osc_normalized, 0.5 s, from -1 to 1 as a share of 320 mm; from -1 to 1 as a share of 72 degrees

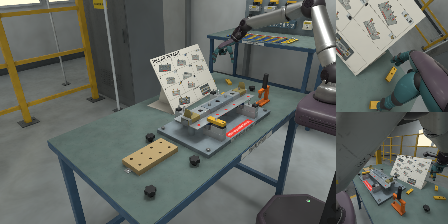R 688 -113 147, -1 0 -100, 91 42 0, 95, tips 15 -8 124, 24 102 125, 6 102 125, -10 41 66, -21 39 60. Base. Camera -187 1208 591, 65 -62 -45, -70 -71 -4

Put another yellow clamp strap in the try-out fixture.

[0.256, -0.048, -0.126, 0.003, 0.000, -0.096, -0.97, 0.000, 0.000, 0.000, 0.000, 0.000, 0.000, 0.000, 0.000, 0.000, 0.000, 0.000, 0.000, 0.000, 0.000, 0.000, 0.000, 0.000, 0.000]
